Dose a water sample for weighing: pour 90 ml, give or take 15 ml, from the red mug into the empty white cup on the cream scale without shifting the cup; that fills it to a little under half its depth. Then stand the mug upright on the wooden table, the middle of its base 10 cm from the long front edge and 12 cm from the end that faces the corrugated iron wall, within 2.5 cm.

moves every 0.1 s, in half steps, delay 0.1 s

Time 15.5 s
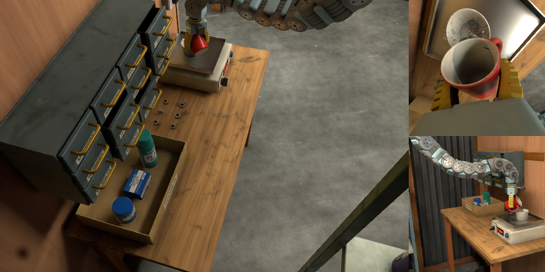C555 R492758557499600501587500549073e545690534

R499496502493500496500
R500496500493500496500
R497494501493500496500
R497492503493500496500
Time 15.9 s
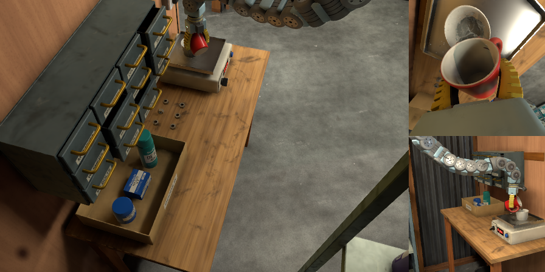C555 R492758557503600495587500549073e541687535

R499492504495500496500
R498494506509502505500
R495494509525500514500e552534483
R498496508533500516500e563540478
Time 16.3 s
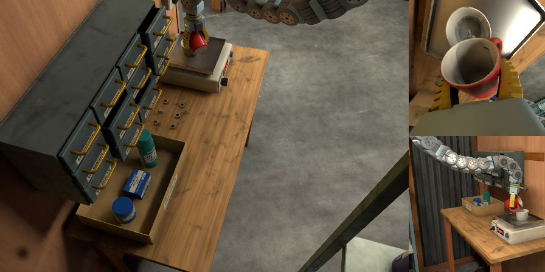C555 R491756558503600494587500549073e539685535

R493488508534500519500
R496484507534500519500
R500484506534500519500
R496482505532500518500
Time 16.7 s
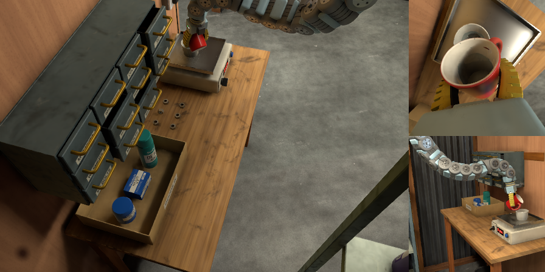C555 R491755560489597520587500549073e552693531

R494480505532500518500
R496488505530500518500
R497496503528498517500
R499502504522500511500
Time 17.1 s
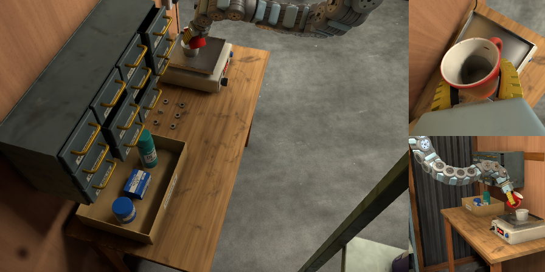C555 R490751561476587542587500549073e562699527

R499500502516500509500
hold
R502500501
hold
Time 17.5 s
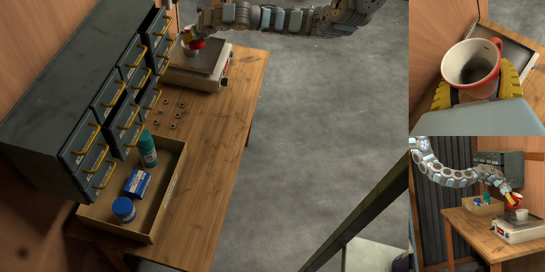C555 R490752561470580553587500549073e566702525

hold
hold
hold
hold
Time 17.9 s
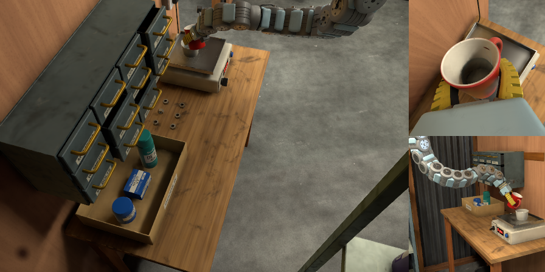C555 R490752561470580552587500549073e566702525

R503500482503498503500
R506502462505494506500
R511508438506488508500
R513510424509486511500e548532469
